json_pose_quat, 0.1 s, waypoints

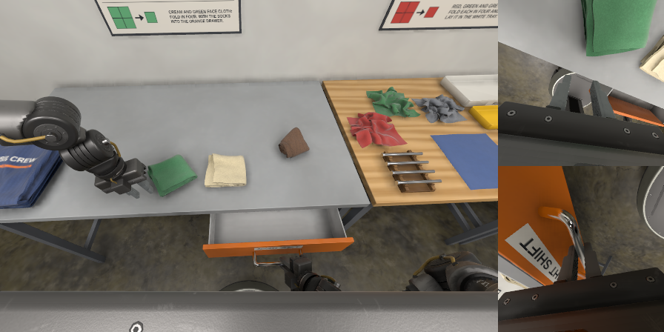R 268 -116 724, 55 37 -75, -79 -4 -61, 12. L 428 321 927, 5 -16 -99, 30 -94 17, 33. Base. Head 0 54. Camera 124 1 1486, 58 0 -81, 0 -100 0
{"right": {"position": [0.268, -0.116, 0.724], "rotation": [0.341, -0.716, 0.601, -0.098], "gripper": 0.012}, "left": {"position": [0.428, 0.321, 0.927], "rotation": [0.084, 0.985, 0.151, 0.011], "gripper": 0.033}, "base": [0.000, 0.000, 0.000], "head": [0.001, 0.950]}

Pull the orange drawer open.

{"right": {"position": [0.241, -0.119, 0.724], "rotation": [0.338, -0.715, 0.603, -0.098], "gripper": 0.007}, "left": {"position": [0.427, 0.320, 0.928], "rotation": [0.086, 0.985, 0.151, 0.012]}, "head": [0.014, 0.938]}
